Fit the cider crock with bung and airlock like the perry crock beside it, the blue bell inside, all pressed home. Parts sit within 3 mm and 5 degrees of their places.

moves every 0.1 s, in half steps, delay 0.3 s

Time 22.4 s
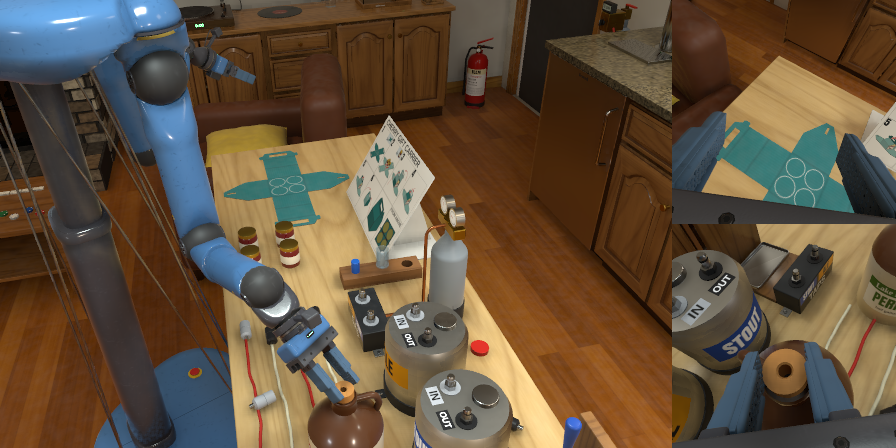C534 R496708421560565453439500421036e420690514 L423669712566557549560500420094e358691632

hold
hold
R500502500
hold
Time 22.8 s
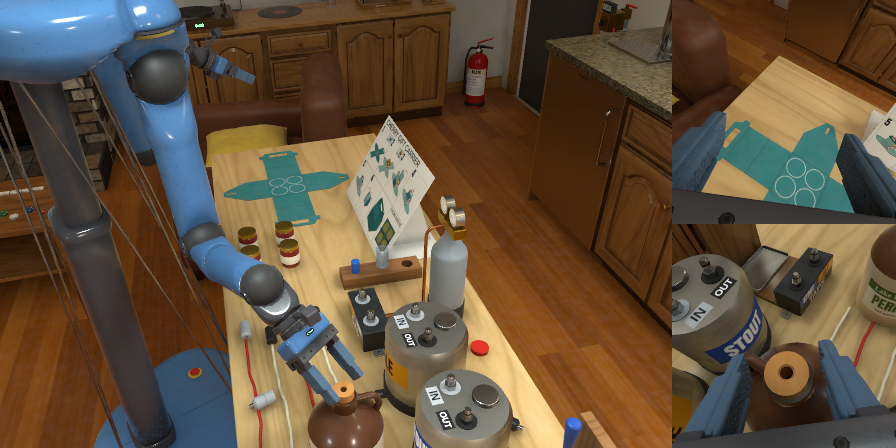C534 R496707421560564453438500421058e420690514 L423669713566557549560500420094e358691632

hold
R485490511501500502500
R475480526
R476472547504500503500
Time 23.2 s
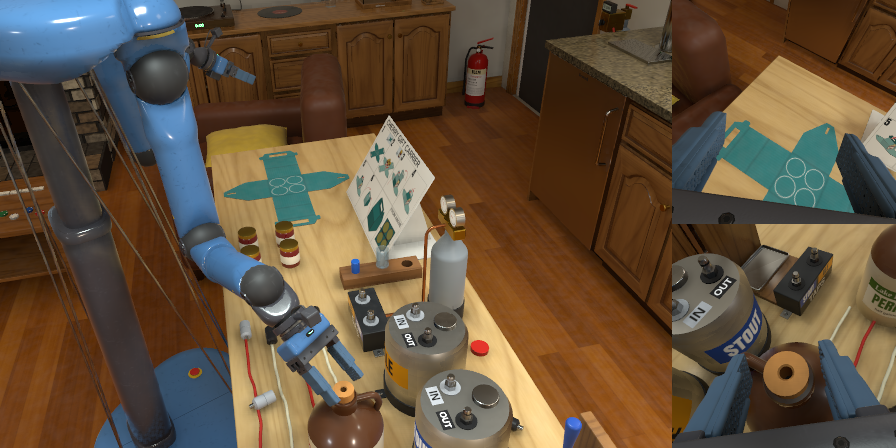C534 R496707421560564453438500421058e420690514 L423669712566557549560500420094e358691632

R488472568504494505500
R520482584503486505500
R549494589502480504500
R562502592504476503500
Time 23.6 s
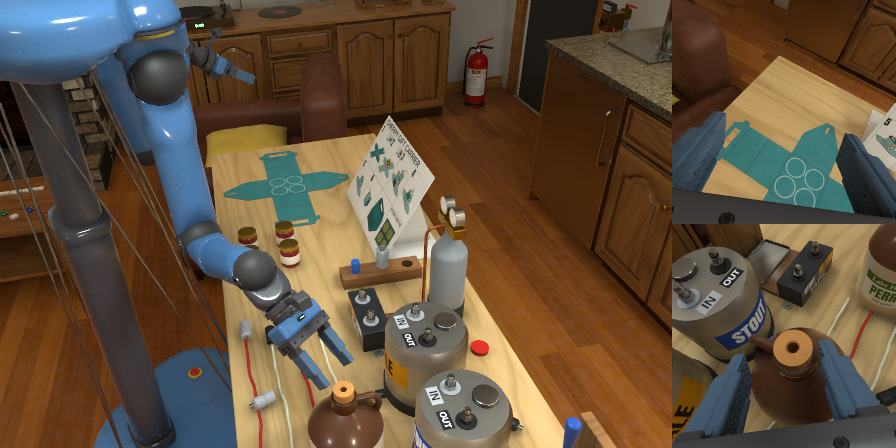C534 R492703429559566454439500421058e417691518 L423669712566557549560500420094e358691632

R563504594504474505500
R557506597504474505500
R551508597502474504503
R548510599501474502500
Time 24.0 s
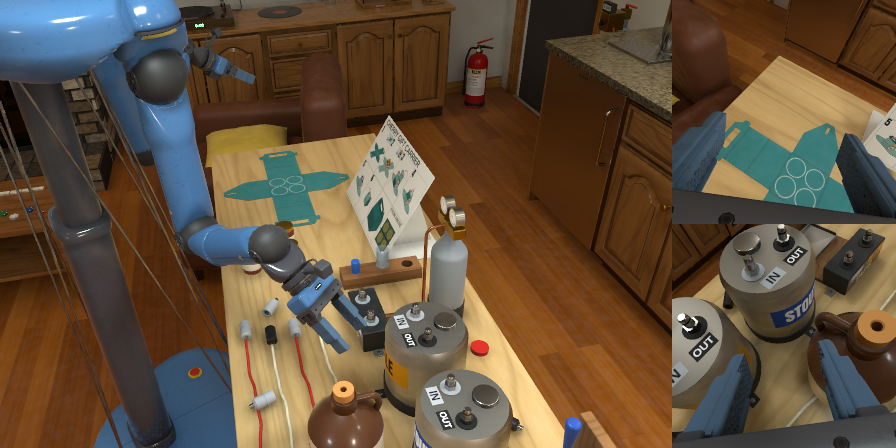C534 R502702449563569465451500413058e415691524 L423669713566557549560500420094e358691632

R544512601501474502504
R540516603503474501500
R538518604502474499500
R534520603502474499500
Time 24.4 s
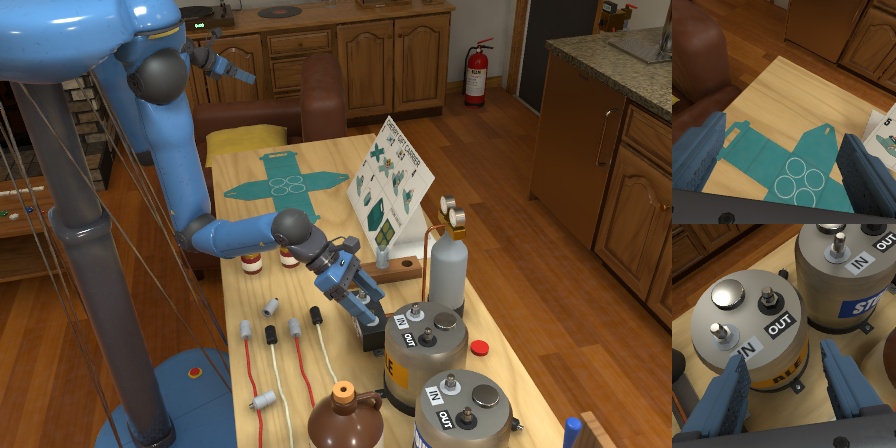C534 R513704470567571478469499405062e414692526 L423669712566557549560500420094e358691632

R530522603500474500503
R524526606500474500500
R520528606501474497500
R514530604502474495500
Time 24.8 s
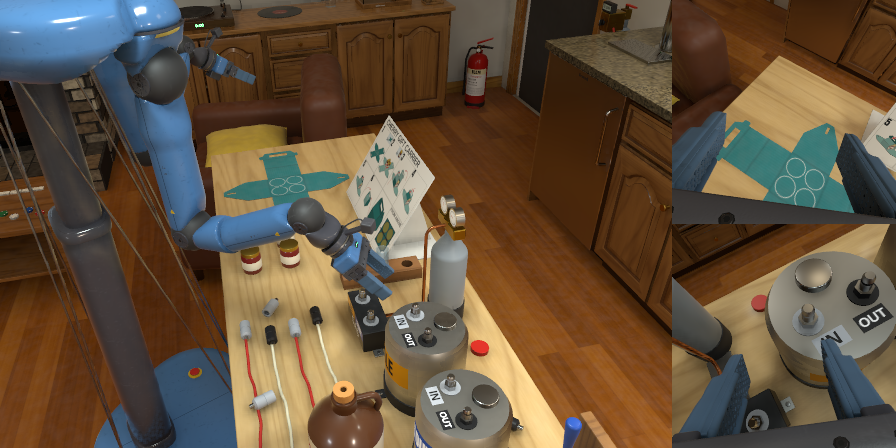C534 R521708493569571491488500401065e411692529 L423669712566557549560500420094e358691632

R510532604500474496500
R506534606501474497500
R504536605503476496500
R498540603502476495500
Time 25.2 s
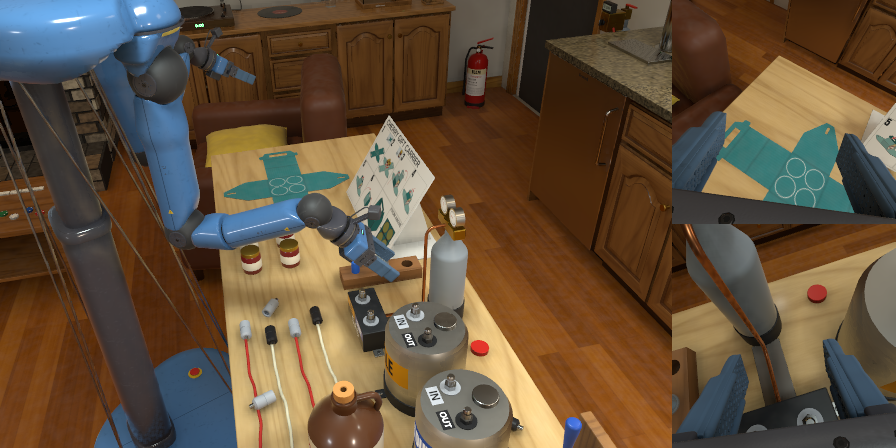C534 R525714516571570505507500400065e407692530 L423669712566557549560500420094e358691632

R494542603502474495500
R491542602504474494500
R490542600504476494500
R489540592504478494500
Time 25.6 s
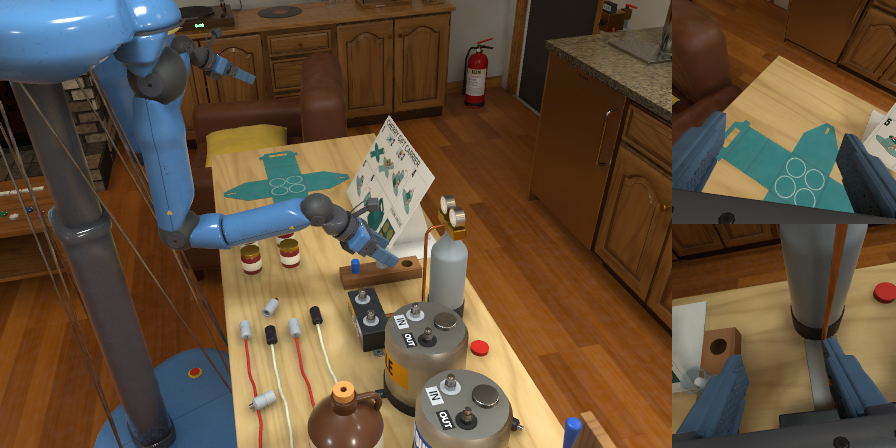C534 R525723539571568518525499403065e404691529 L423669712566557549560500420094e358691632

R487536584504480494500
R490528562503484496500
R493520541501488497500
R497508521
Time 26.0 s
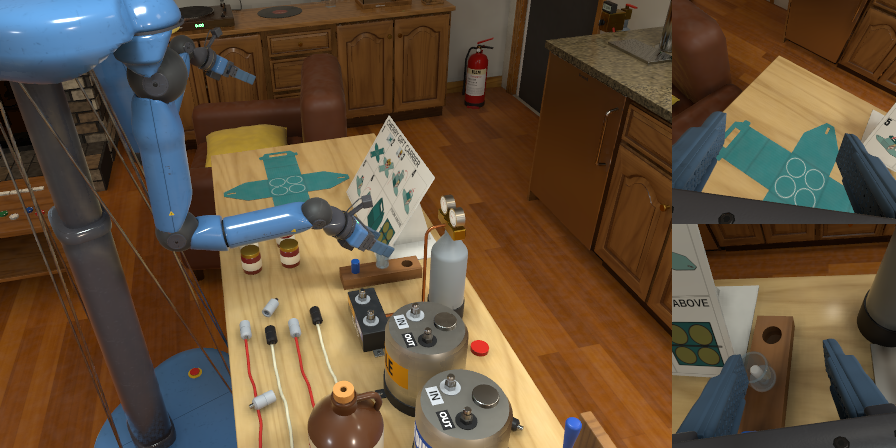C534 R522731560570564532542500409065e403691528 L423669712566557549560500420094e358691632

hold
hold
hold
hold
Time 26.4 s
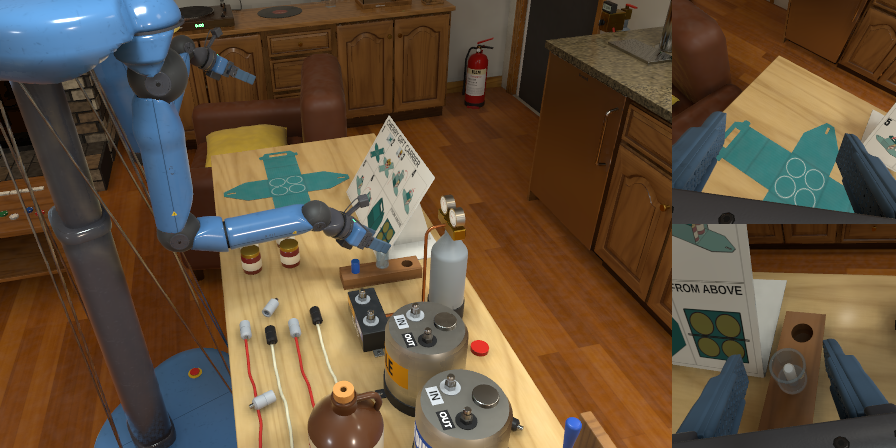C534 R521735568568563537548499412065e404691527 L423669712566557549560500420094e358691632

hold
R501500497
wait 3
R504516503500500500497
R510534506
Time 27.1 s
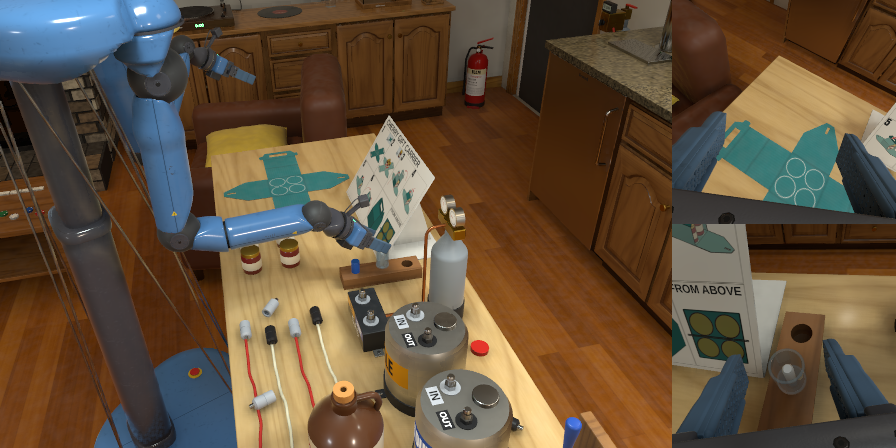C534 R521735568568563537548500412065e404691527 L423669712566557549560500420094e358691632

R513546509
R513550509
R510542506
R507528505500500500496
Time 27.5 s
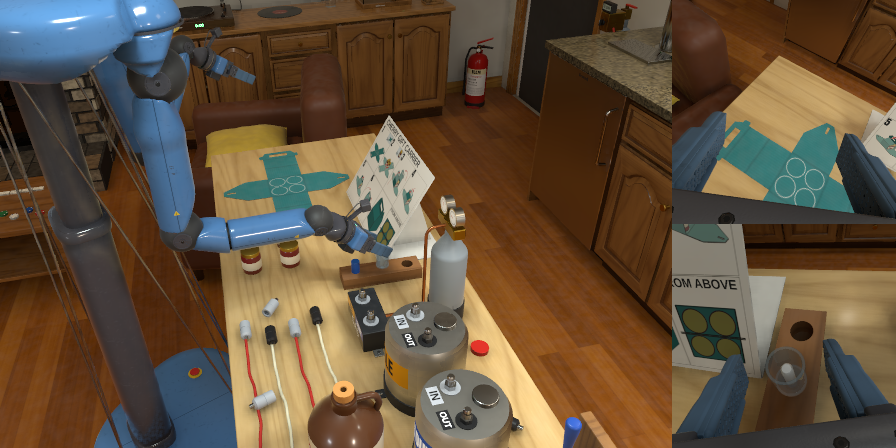C534 R523740569568563537548500412065e405691528 L423669712566557549560500420094e358691632

R504514503
R500504500500500500495
hold
R499500498500500500496
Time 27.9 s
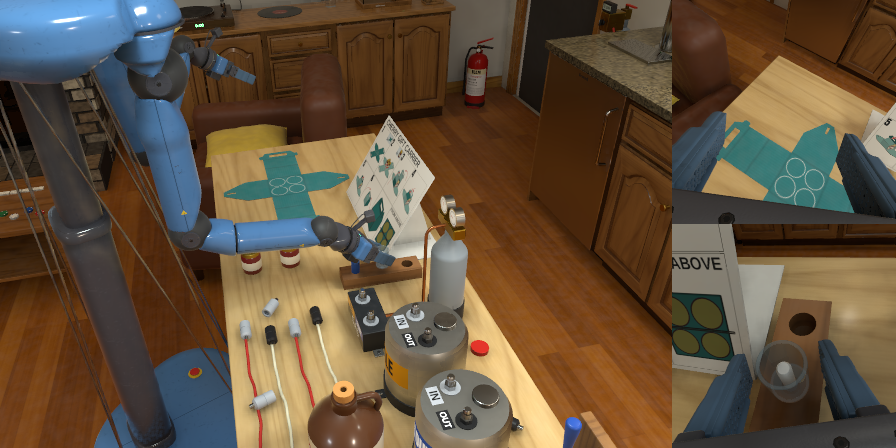C534 R525748570568563537548500412058e409692529 L423669712566557549560500420094e358691632

R500498500
R500498500500500500496
hold
R500500500500500500496
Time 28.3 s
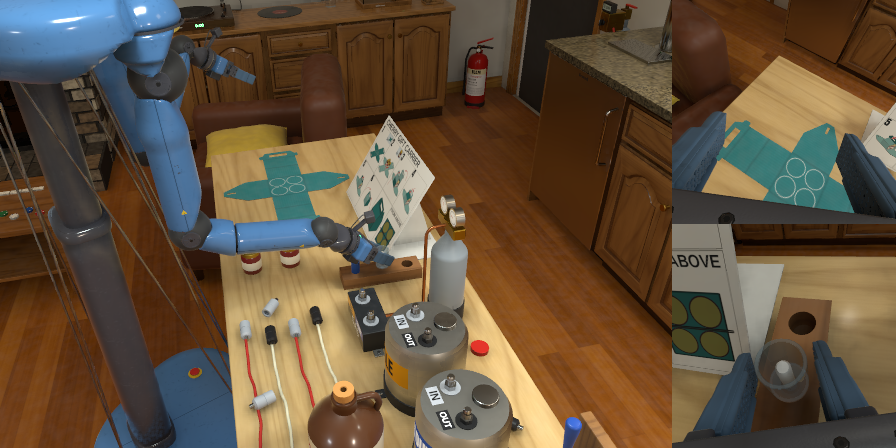C534 R525748570568563537548500412049e410692529 L423669712566557549560500420094e358691632

hold
R500500500500500500496
hold
R500500500500500500496
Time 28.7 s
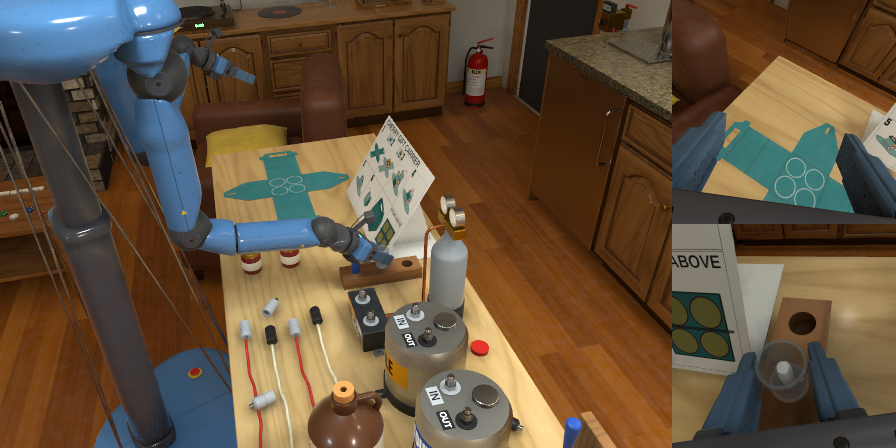C534 R525748570568563537548500412041e410692529 L423669712566557549560500420094e358691632

hold
R500500500500500500496
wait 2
R500482500501500502500
R500460500499500503500
R500434500497500504500
R499414498497498504500
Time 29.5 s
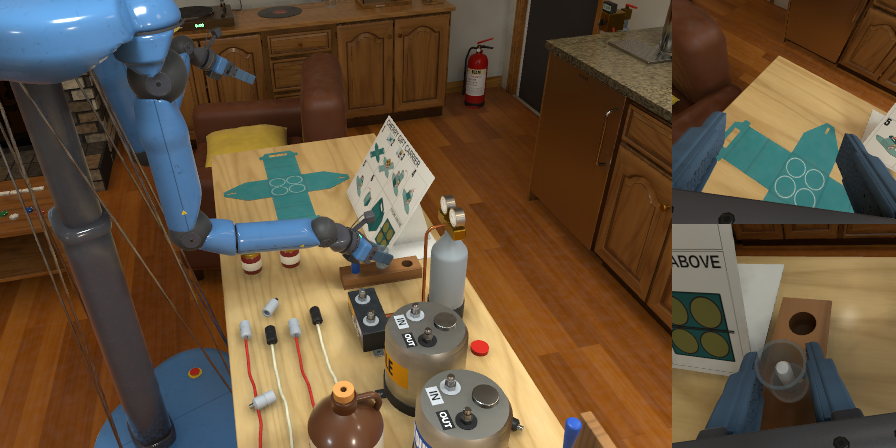C534 R525748570568563537548500412038e410692529 L423669712566557549560500420094e358691632

R500404487498502505500
R501408469498506505500
R498426441497512504500
R497446415497518504500
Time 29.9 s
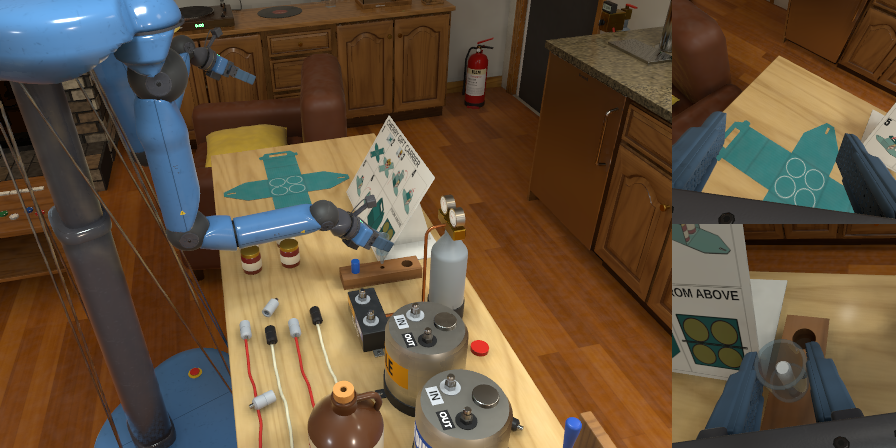C534 R525735570567565537548500412038e408692528 L423669712566557549560500420094e358691632

R498458403500522504500
R498464399500524504500
R497468397497524504500
R497468397497526504500
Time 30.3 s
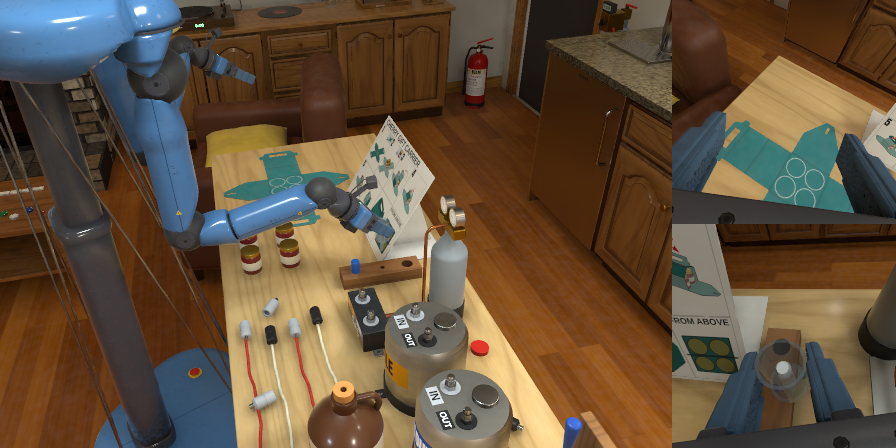C534 R524718558567568530541500409038e407692528 L423669713566557549560500420094e358691632

R497466397499526503500
R495466396498526501500
R492468395498526501500
R490470396500526500500
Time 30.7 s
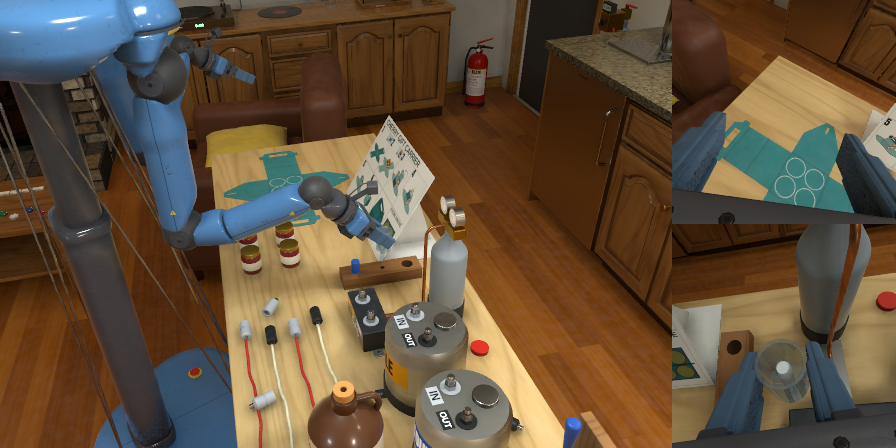C534 R524711536569570517524500403038e406692529 L423669712566557549560500420094e358691632

R486470396500526500500
R479470397499526498500
R476470399499526498500
R474472399499526498500
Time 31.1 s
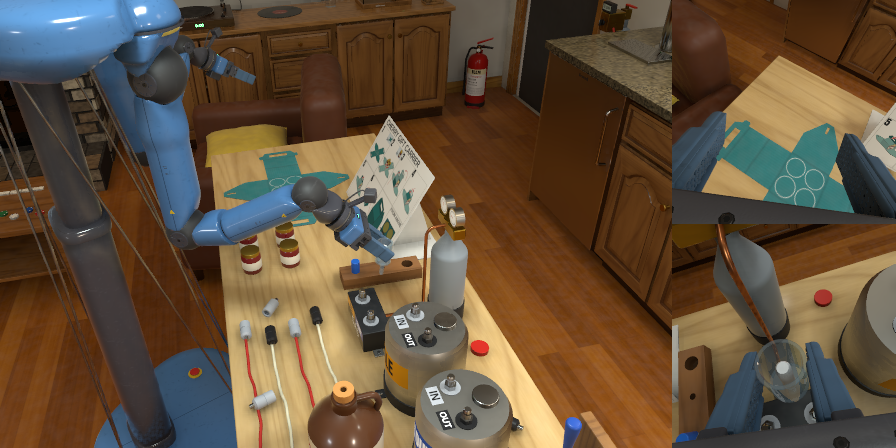C534 R522703513571571504505500400038e408692529 L423669712566557549559500420094e358691632

R470474399499526498500
R463476400498526496500
R455478402498526496500
R452478403498526496500
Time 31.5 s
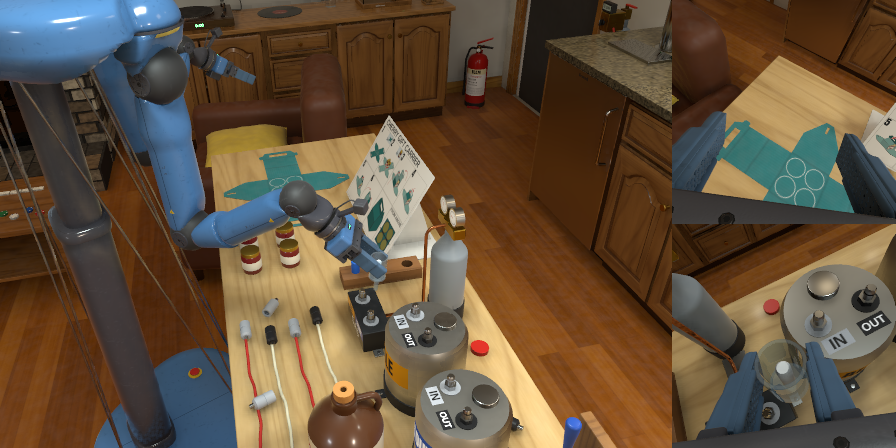C534 R517697491571570490486501401038e411692529 L423669712566557549559500420094e358691632

R447480408496528497500
R442482410496528497500
R435484416497528495500
R431488420497526495500
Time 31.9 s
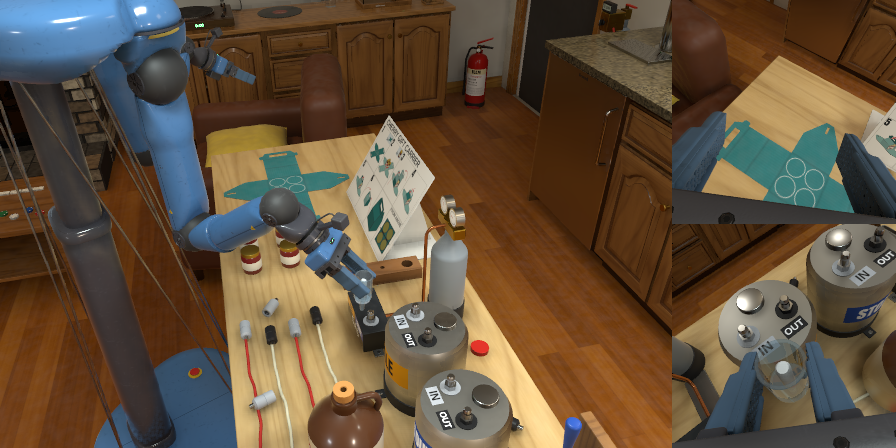C534 R507692469569568476467501406038e413692527 L423669712566557549559500420094e358691632

R430490427496526495500
R437492437496524497500
R450496455496518497500
R466498472497512499500
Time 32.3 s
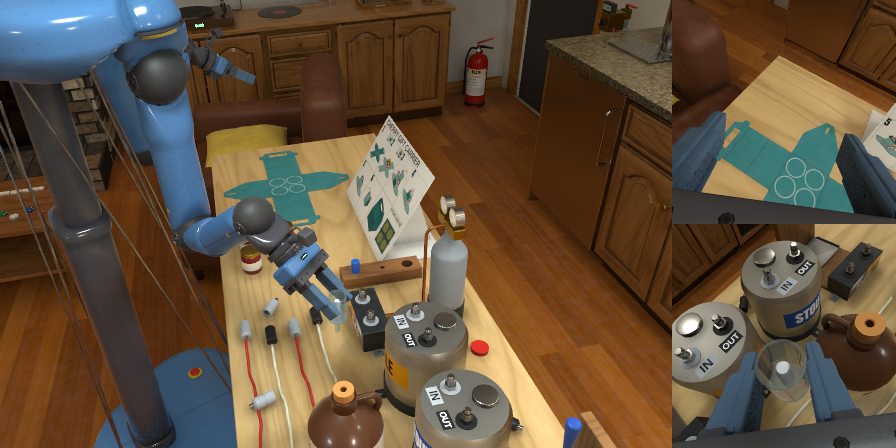C534 R493689451565565461448501414038e412692527 L423669712566557549559500420094e358691632

R482500486
R496500495500502500500
hold
hold
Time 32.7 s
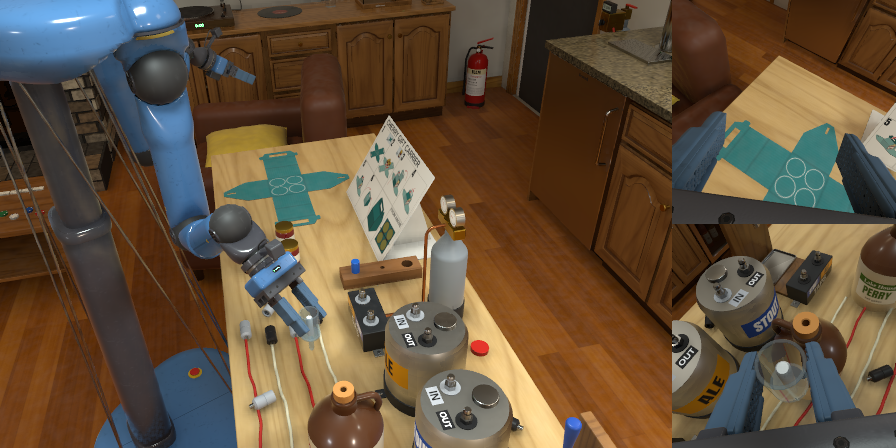C534 R482687440560563451437500422038e411692528 L423669712566557549560500420094e358691632

R521500474
R541500447
R550502434
R550504434
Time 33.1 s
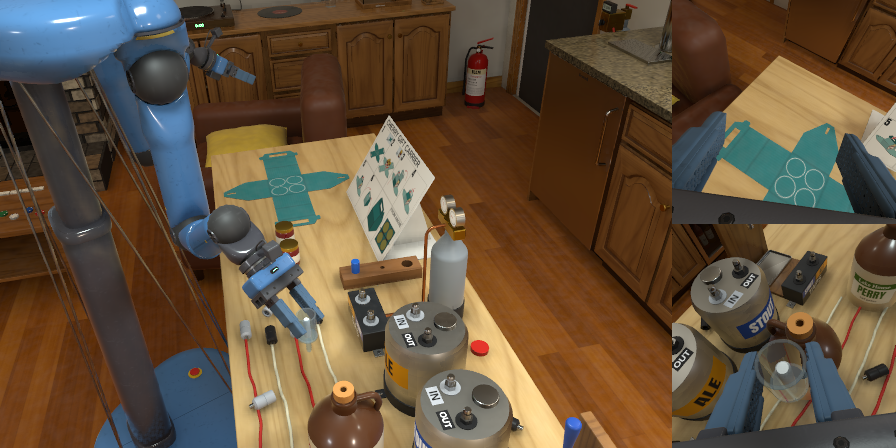C534 R481688440560563451436500423038e411692528 L423669712566557549560500420094e358691632

R544504443499500498500
R531502458
R518504478
R509506491
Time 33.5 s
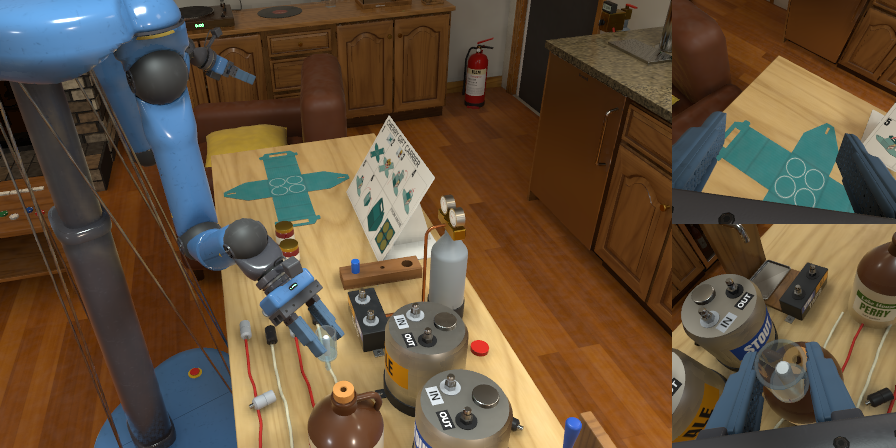C534 R492688427560563451437500423038e419690515 L423669712566557549559500420094e358691632

R503508496
R499510498
R500516500
R500522500
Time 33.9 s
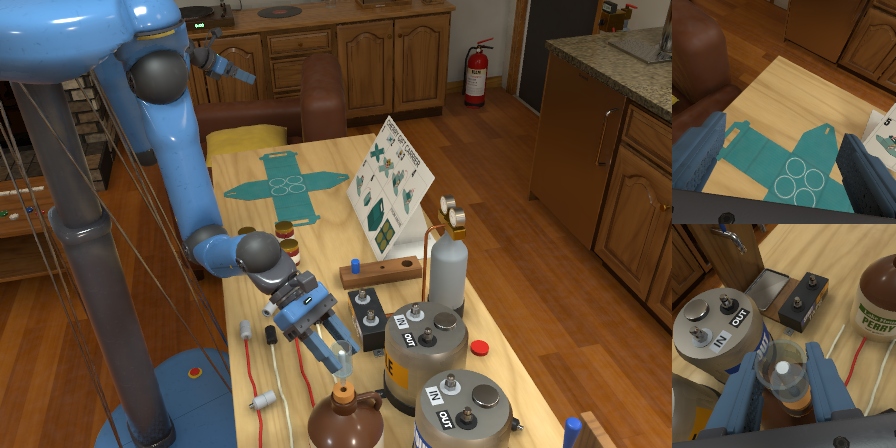C534 R497689421560563451437500423038e423689510 L423669712566557549560500420094e358691632

R500528500
R498530501
R498526501
R498520501
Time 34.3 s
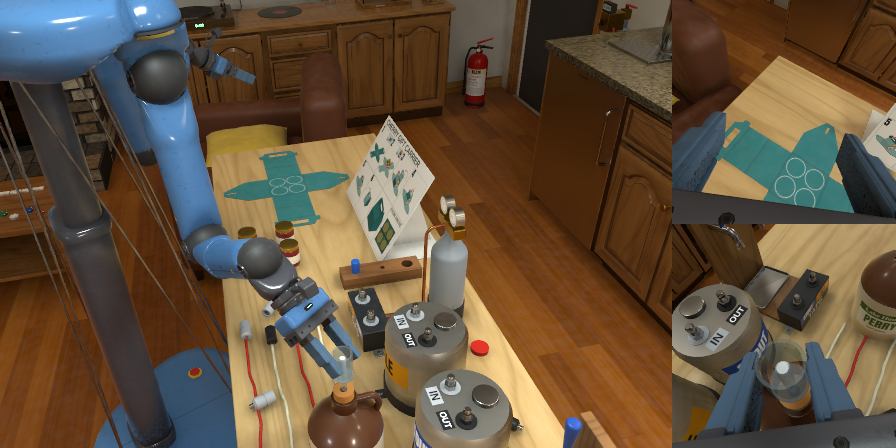C534 R497693421560563451437500423038e422689511 L423669712566557549560500420094e358691632

R500510500
hold
hold
hold
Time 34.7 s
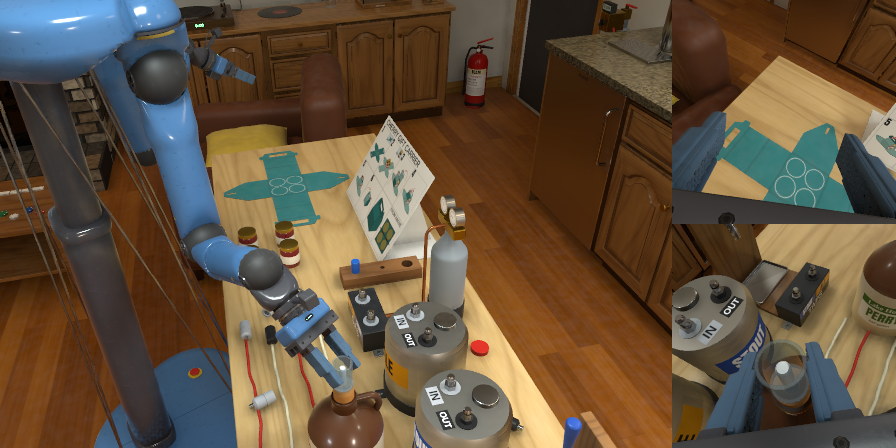C534 R497698421561562451437500423038e421690513 L423669712566557549560500420094e358691632

R500512500501500502492
R502518499
R500524500
R502532499
R502534499
